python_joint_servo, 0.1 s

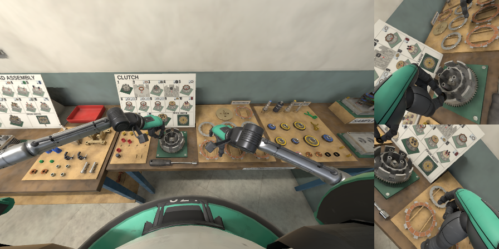R joints 11 56 -42 137 20 -72 49, 346 -142 118, 0 -1 -100, 97 23 -1, 59, tips 15 -4 125, 15 97 125, 6 44 74, -10 40 66, -21 39 60. L joints 48 58 -72 115 55 -44 12, 416 111 103, 2 -3 -100, -68 74 -3, 0, tips 16 -37 123, 17 -54 123, 6 -45 63, -11 -43 56, -22 -42 51. Torso joints 411. Base. Head -3 51. Camera 79 -4 595, 62 -3 -78, -5 -100 0
right.servo_j([0.186, 0.977, -0.730, 2.388, 0.343, -1.259, 0.860])
right.gripper.move(0.059)
right.move_thumb(0.015, -0.004, 0.125)
right.move_index(0.015, 0.097, 0.125)
right.move_middle(0.006, 0.044, 0.074)
right.move_ring(-0.010, 0.040, 0.066)
right.move_little(-0.021, 0.039, 0.060)
left.servo_j([0.835, 1.017, -1.262, 2.014, 0.958, -0.760, 0.208])
left.gripper.move(0.000)
left.move_thumb(0.016, -0.037, 0.123)
left.move_index(0.017, -0.054, 0.123)
left.move_middle(0.006, -0.045, 0.063)
left.move_ring(-0.011, -0.043, 0.056)
left.move_little(-0.022, -0.042, 0.051)
torso.move(0.411)
base.move(0.000, 0.000, 0.000)
head.move(-0.051, 0.888)

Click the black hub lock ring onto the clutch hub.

right.servo_j([0.185, 0.978, -0.730, 2.388, 0.343, -1.258, 0.861])
right.gripper.move(0.060)
right.move_index(0.016, 0.098, 0.125)
right.move_middle(0.006, 0.044, 0.075)
left.servo_j([0.841, 0.865, -1.264, 1.957, 0.859, -0.827, 0.289])
left.move_thumb(0.017, -0.047, 0.120)
left.move_index(0.018, -0.046, 0.120)
left.move_ring(-0.010, -0.043, 0.056)
head.move(-0.053, 0.886)
